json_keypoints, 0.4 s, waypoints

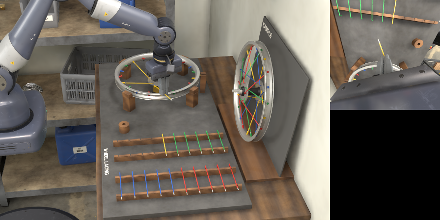R 576 -29 151, 0 5 -100, -93 -35 -2, 1. Base. Camera 334 -1432 1036, 14 82 -56, 98 -17 0
{"arm": {"points": [576.4, -35.1, 271.2, 586.4, -25.3, 151.5, 566.5, -32.8, 151.1]}, "base": [0.0, 0.0, 0.000]}

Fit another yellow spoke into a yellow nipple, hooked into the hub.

{"arm": {"points": [638.9, 113.0, 310.0, 643.3, 124.3, 190.1, 629.5, 108.6, 190.0]}, "base": [0.0, 0.1, 0.000]}
